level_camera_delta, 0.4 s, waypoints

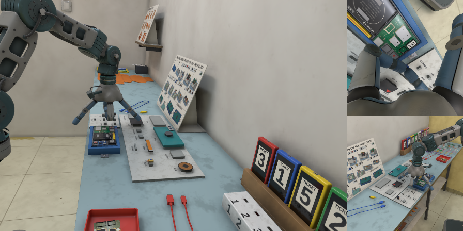R -219 352 892, 3 100 2, -38 -1 93, 1, tips 0 -10 127, 119 0 142, 0 10 128, -120 0 142. Camera 389, 3 31 95, 99 -11 0

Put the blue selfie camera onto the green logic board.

R492508469499512501499t500500500i496500503m500499499r500500500
